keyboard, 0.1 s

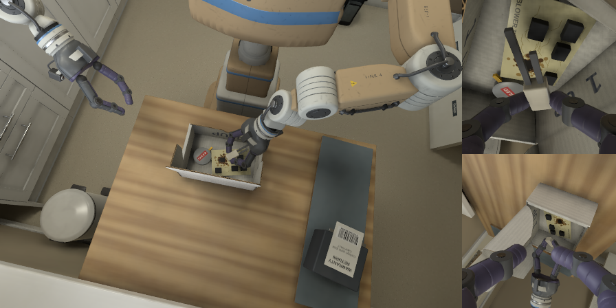R -228 497 263, 57 69 -45, 18 43 89, 22, tips 0 -20 146, 0 19 146. L 32 637 184, -46 87 -18, 38 1 -93, 15, tips 0 17 145, 0 -15 146. Base. Camera 1547, 4 96 28, 100 -5 0

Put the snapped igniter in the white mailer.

L> f10 s1 x15
